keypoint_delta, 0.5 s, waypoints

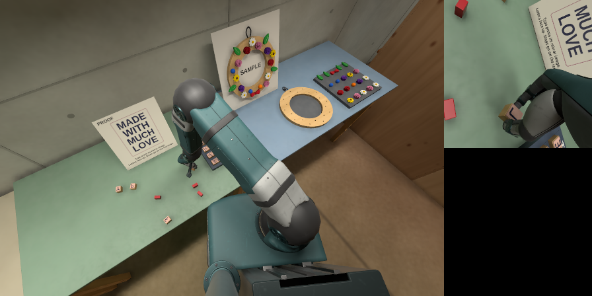R -153 885 383, 33 94 1, -86 30 41, 10, tips 15 29 124, 15 63 125, 7 44 68. Base. Camera 945, 0 87 49, 100 0 0

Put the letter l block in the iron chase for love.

R610516455530466587550470553t501512497i502488496m500500497 B500500500
